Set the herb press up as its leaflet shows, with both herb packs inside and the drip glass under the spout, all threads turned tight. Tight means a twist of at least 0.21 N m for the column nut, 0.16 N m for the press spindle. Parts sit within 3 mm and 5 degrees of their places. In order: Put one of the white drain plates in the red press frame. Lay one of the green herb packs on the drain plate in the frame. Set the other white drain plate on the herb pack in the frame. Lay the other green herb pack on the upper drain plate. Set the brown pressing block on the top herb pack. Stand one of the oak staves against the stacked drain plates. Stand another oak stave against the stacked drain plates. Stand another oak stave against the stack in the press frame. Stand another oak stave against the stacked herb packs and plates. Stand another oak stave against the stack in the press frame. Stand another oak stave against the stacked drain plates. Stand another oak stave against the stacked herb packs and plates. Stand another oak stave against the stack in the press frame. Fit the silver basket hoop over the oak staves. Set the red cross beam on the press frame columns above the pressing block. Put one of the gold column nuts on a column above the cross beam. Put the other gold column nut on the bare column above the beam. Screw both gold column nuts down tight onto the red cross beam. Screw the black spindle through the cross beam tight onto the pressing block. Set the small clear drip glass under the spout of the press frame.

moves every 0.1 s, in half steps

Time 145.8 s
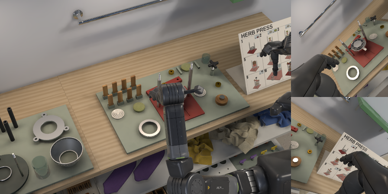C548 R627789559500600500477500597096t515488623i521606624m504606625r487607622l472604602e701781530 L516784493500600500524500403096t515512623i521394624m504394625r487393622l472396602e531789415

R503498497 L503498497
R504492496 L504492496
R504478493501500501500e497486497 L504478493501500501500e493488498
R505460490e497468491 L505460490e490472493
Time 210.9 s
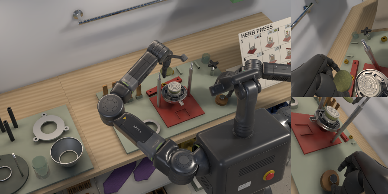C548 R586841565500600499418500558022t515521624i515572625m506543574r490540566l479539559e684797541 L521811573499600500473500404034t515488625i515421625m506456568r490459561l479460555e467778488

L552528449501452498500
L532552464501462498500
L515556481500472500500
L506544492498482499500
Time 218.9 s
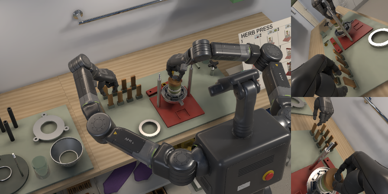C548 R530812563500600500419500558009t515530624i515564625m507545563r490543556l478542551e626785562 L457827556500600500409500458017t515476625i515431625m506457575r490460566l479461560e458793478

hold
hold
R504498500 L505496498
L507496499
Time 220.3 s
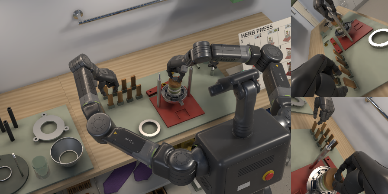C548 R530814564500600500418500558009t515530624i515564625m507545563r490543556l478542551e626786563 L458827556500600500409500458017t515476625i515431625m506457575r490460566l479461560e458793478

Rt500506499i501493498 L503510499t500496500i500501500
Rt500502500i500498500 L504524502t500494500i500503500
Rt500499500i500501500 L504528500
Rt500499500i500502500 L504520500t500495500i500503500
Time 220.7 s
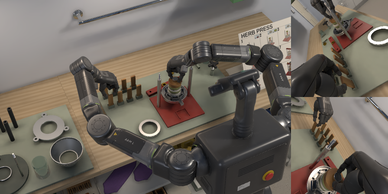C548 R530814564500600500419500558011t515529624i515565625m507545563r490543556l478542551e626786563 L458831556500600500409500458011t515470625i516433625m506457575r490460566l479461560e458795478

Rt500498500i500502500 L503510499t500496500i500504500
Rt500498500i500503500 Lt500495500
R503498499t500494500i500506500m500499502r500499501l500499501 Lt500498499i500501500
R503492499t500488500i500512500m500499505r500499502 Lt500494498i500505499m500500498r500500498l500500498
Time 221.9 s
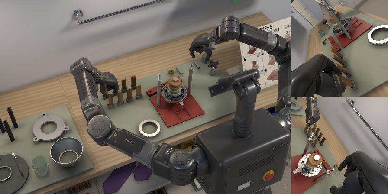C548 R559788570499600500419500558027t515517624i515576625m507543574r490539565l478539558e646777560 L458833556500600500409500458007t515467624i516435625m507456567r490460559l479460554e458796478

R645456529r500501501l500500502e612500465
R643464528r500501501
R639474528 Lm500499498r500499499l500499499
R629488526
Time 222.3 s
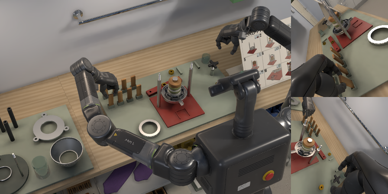C548 R583783575499600500419499558027t515517624i515576625m507543574r490540566l478539559e668778552 L458833556500600500409500458007t515467624i515435625m507456565r490459558l478459552e458796478

R591508517501500498500
R551524508
R517522501
hold
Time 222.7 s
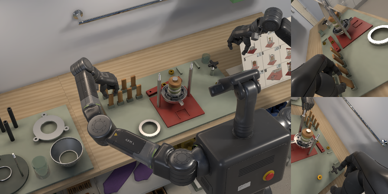C548 R596786577500600500419500558027t515517624i515576625m507543574r490540566l478539560e677782547 L458833556500600500409500458008t515467624i515435625m507455564r490459558l478459552e458796478

hold
hold
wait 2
L499498497
R499496497 L497498497
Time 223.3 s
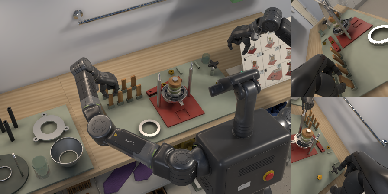C548 R596786577500600500419500558027t515517624i515576625m507543574r490540566l478539560e677782547 L458833556500600500409500458007t515467624i515435625m507455564r490459558l478459552e458796478

hold
hold
hold
hold
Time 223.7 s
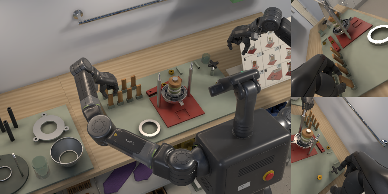C548 R596786577500600500419500558027t515517624i515576625m507543574r490540566l478539560e677782547 L458833556500600500409500458007t515467624i515435625m507455564r490459558l478459552e458796478

Rt500497501i500505501m499500505
Rt500488502i503515502m499505523
Rt500478501i505522501m498528544
Rt500476498i508523498m499552543
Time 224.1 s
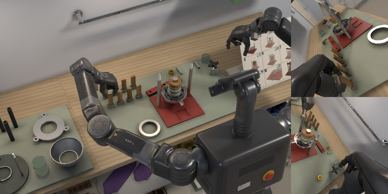C548 R596786577500600500419500558049t515505626i518591627m505549600r490540566l478539560e677782547 L458833556500600500409500458007t515467624i516436625m507455564r490459558l478459552e458796478

Rt500482497i506515497m500551526
Rm503534507
Rm502517500
hold
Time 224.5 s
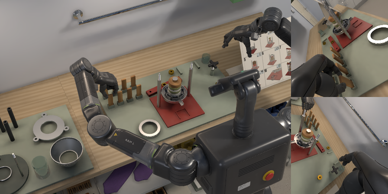C548 R596786577500600500419500558096t515488623i524606624m506602626r490540566l478539560e677782547 L458833556500600500409500458006t515467624i516436625m507455564r490459558l478459552e458796478

Rt500502501i500497501m500496500
Rt500508501i500492501m500488500 L501490498
Rt500513501i500489501m500488500 L501480498
Rt500514501i500488500m500488500 L501466498t501495499r500499499
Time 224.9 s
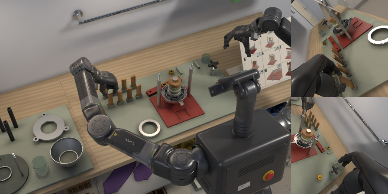C548 R596786577500600500419500558091t515491624i523599626m506596625r490540566l478539560e677782547 L458832556500600500409500458006t515467624i516436625m507455564r490459558l478459552e458795478

Ri500490500m500488500 L502450496500496500500
Ri500489500m500488500 L507418499500484500500
Rt500502498i500489500m500489500 L514388502500470500500e494450489
Rt500507499i500490500m500495500 L535370509500456500500e492442483
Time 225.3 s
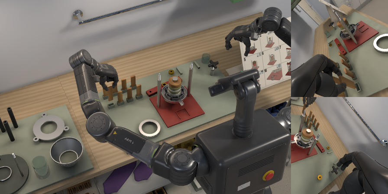C548 R596786577500600500419500558062t515504625i523583626m506580625r490540566l478539560e677782547 L459817557500600500414500449006t515467624i516436625m507455564r490458557l478459552e458789477

Rt500510500i500496500m500496500 L561372517500448500500e495444487
Rt500511500i500496500 L592396529499440497500e499458488
Rt500503500i500497499m500496499l501500499 L617426538499434497500
Ri500498500m500499500l501500500 L636458540499432497500
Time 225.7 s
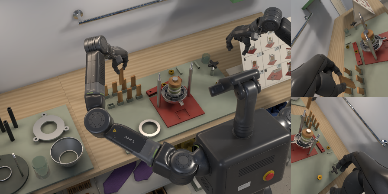C548 R596786577500600500419500558047t515515624i523577626m506576625r490540566l478539560e677782547 L471798561501600499435500424007t515467624i516436625m507455564r490458557l478459552e457780474

Rt500499500 L645476538501432498500
Rt500505500i500498500m500499500r500500499 L649486524501434498500e525462527
Rt500502500i500499500m500501500r500500501 L651490507501438498500e533452533
Rt500503500i500499500m500499500r499500500 L637500483502444496500
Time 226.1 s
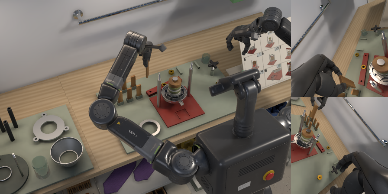C548 R596786577500600500419500558043t515517624i523575625m506575625r490540566l479539559e677782547 L503793567501600500479500402007t515468624i516436625m507455564r490458557l478459552e462772479

Ri500501500m500501500 L615514469502454496500
R497498497 L573532470499468497500
L538540480499480497500
Rr501500500 L510532492499490497500
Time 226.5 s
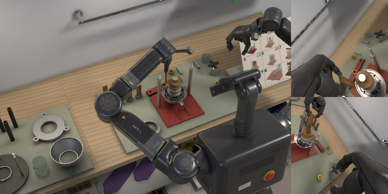C548 R596786577500600500419500558043t515517624i523576625m506576625r489540566l479539559e677782547 L520799563502600500503500400008t515468624i516436625m507455564r490458557l478459552e465770483

hold
hold
hold
hold
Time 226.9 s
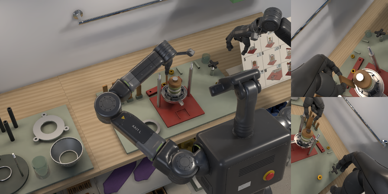C548 R596786577500600500419500558043t515518624i523576625m506576625r491540566l479539559e677782547 L520801563503600500504500400008t515468624i516436625m507455564r490458557l478459552e465770483

hold
hold
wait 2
L497518497502500501500
L495538496504500500500
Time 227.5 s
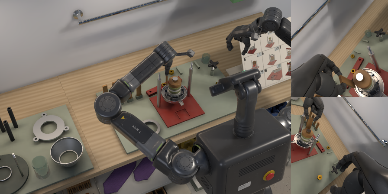C548 R596786577500600500419500558043t515518624i523576625m506576625r491540566l479539559e677782547 L520803563502600501504501400008t515468624i516436625m507455564r490458557l478459552e465771483

L495550496
L495546496e493518497
L499538497
L500528496
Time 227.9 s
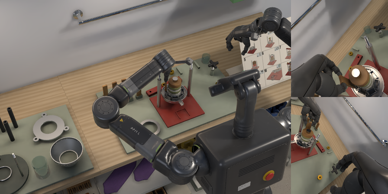C548 R596786577500600500419500558043t515518624i523576625m506576625r491540566l479539559e677782547 L520811563503600502504502400008t515468624i516436625m507455564r490458557l478459552e463775482

L502520496
L500518496
L499518497
L501518498
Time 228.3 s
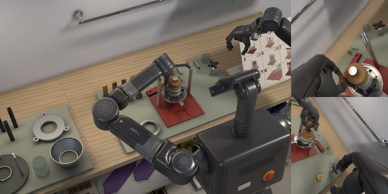C548 R596786577500600500419500558043t515518624i523576625m506576625r491540566l479539559e677782547 L520815562503600502504502400008t515468624i516436625m507455564r490458557l478459552e462777482

L501514498
L501508498
hold
L499500497
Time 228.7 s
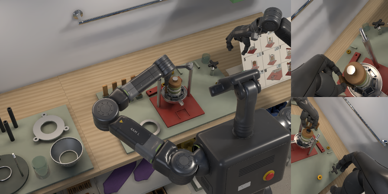C548 R596786577500600500419500558043t515518624i523576625m506576625r491540566l479539559e677782547 L520817563503600502504502400008t515468624i516436625m507455564r490458557l478459552e462779482

hold
hold
hold
Lt500496499i500503499
Lt499500500i500501500
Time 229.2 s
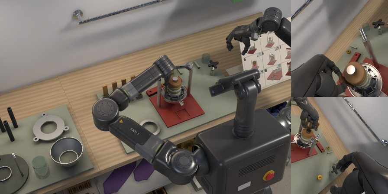C548 R596786577500600500419500558043t515518624i523576625m506576625r491540566l479539559e677782547 L520818562503600502504502400008t515468624i516435625m507455564r490458557l478459552e462779482

Lt500501500i500499500
Lt500502500i500499500
Lt500502500i500498500
Lt500503500i500497500
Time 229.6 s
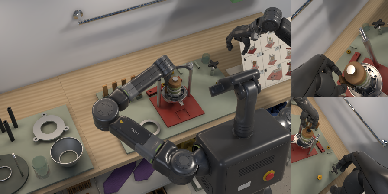C548 R596786577500600500419500558043t515518624i523576625m506576625r491540566l479539559e677782547 L520818562503600502504502400011t515470625i515434625m507455564r490458557l478459552e462779482

Lt500505500i500497500m500500502r500501501l500501501
Lm500501505r500501502l501502503
Lm500500506r500501506l501502503
Lm500500506r500501505l501501505
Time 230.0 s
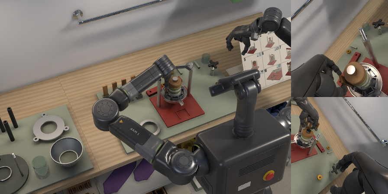C548 R596786577500600500419500558043t515518624i523576625m506576625r491540566l479539559e677782547 L520818562503600502504502400017t515475625i515431625m507456568r490459560l479461554e462779482

Lm500500502
Lm500500502r500500502l500500503
Lm500500502r500500502l500500502
hold
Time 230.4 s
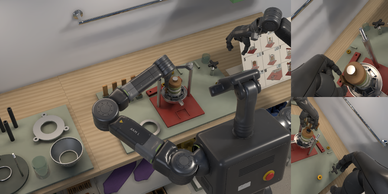C548 R596786577500600500419500558043t515518624i523576625m506576625r491540566l479539559e677782547 L520818562503600502504502400017t515475625i515430625m507456572r490459564l479461558e462779482

L499496497m500500502r500500502l500500501
hold
L499478497
L499452497500504500500
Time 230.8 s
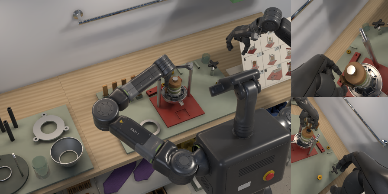C548 R596786577500600500419500558043t515518624i523576625m506576625r491540566l479539559e677782547 L520817562503600502504502400017t515475625i515430625m507456573r490460566l479461559e462778482

L495414498501514503500
L488382497501532503500e503456488
L471376496499542502500e500460485
L452394495500546500500e495476482
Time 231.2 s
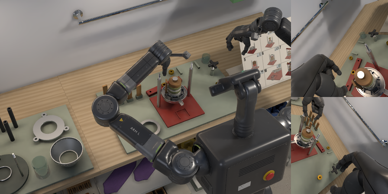C548 R596786577500600500419500558043t515518624i523576625m506576625r491540566l479539559e677782547 L518797562502600502487502401017t515475625i515430625m507456574r490459566l479461559e463771480

L426440495500548500500
L401492495500554500500
L388544495499560502500
L386576494501564503500
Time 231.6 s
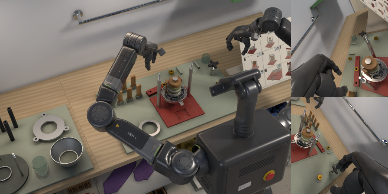C548 R596786577500600500419500558043t515518624i523576625m506576625r491540566l479539559e677782547 L501793562502600500453501412017t515475625i515430625m507456574r490459566l479461559e459776476

L391592494501566503500
L395598494501564503500
L399600496501560503500
L405600496501554503500
